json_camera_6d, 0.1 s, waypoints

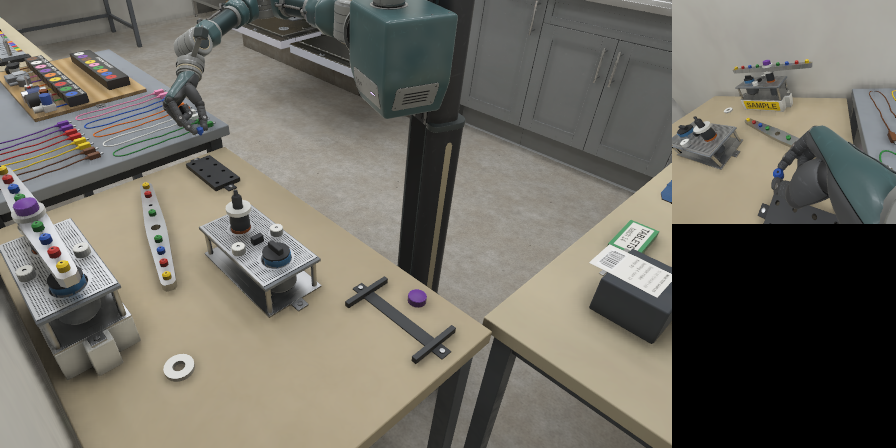R -318 -222 1142, 50 86 1, -73 44 -52, 4, tips 15 33 124, 16 59 126, 7 45 63, -10 42 56, -22 42 51. Base. Camera 1458, -1 -80 -60
{"arm": {"position": [-0.318, -0.222, 1.142], "rotation": [0.454, -0.251, -0.855, -0.734, 0.438, -0.519], "gripper": 0.004, "thumb": [0.015, 0.033, 0.124], "index": [0.016, 0.059, 0.126], "middle": [0.007, 0.045, 0.063], "ring": [-0.010, 0.042, 0.056], "little": [-0.022, 0.042, 0.051]}, "base": [0.000, 0.000, 0.000]}

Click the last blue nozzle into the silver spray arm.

{"arm": {"position": [-0.318, -0.221, 1.142], "rotation": [0.460, -0.244, -0.854, -0.734, 0.438, -0.520], "gripper": 0.000, "thumb": [0.016, 0.042, 0.122], "index": [0.017, 0.051, 0.123], "middle": [0.007, 0.045, 0.063], "ring": [-0.009, 0.041, 0.057], "little": [-0.021, 0.042, 0.051]}, "base": [0.000, 0.000, 0.032]}
